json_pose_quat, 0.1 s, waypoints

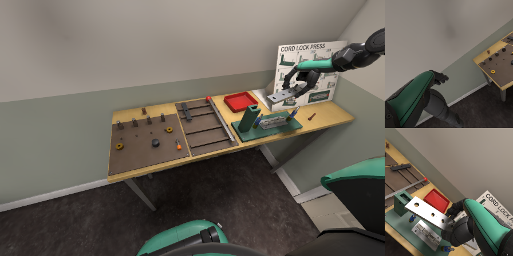R 439 -524 190, 0 0 -100, 99 14 0, 30, tips 15 24 124, 23 68 126, 6 69 125, -10 42 56, -22 41 51. L 351 349 370, 0 0 -100, -100 0 0, 96, tips 15 12 123, 21 -106 124, 4 -106 125, -13 -107 122, -28 -104 102. Base. Head -18 42. Camera 144 -26 480, 60 -23 -77, -31 -95 5
{"right": {"position": [0.439, -0.524, 0.190], "rotation": [0.001, 0.655, 0.756, 0.001], "gripper": 0.030, "thumb": [0.015, 0.024, 0.124], "index": [0.023, 0.068, 0.126], "middle": [0.006, 0.069, 0.125], "ring": [-0.010, 0.042, 0.056], "little": [-0.022, 0.041, 0.051]}, "left": {"position": [0.351, 0.349, 0.370], "rotation": [0.001, 0.707, -0.707, 0.001], "gripper": 0.096, "thumb": [0.015, 0.012, 0.123], "index": [0.021, -0.106, 0.124], "middle": [0.004, -0.106, 0.125], "ring": [-0.013, -0.107, 0.122], "little": [-0.028, -0.104, 0.102]}, "base": [0.000, 0.000, 0.000], "head": [-0.315, 0.734]}

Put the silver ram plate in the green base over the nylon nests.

{"right": {"position": [0.435, -0.535, 0.131], "rotation": [0.001, 0.699, 0.715, 0.000], "gripper": 0.015, "thumb": [0.018, 0.058, 0.111], "index": [0.021, 0.049, 0.120], "middle": [0.005, 0.052, 0.118], "little": [-0.021, 0.041, 0.052]}, "left": {"position": [0.352, 0.349, 0.370], "rotation": [0.000, 0.707, -0.707, 0.000]}, "base": [0.001, 0.000, -0.001], "head": [-0.315, 0.730]}
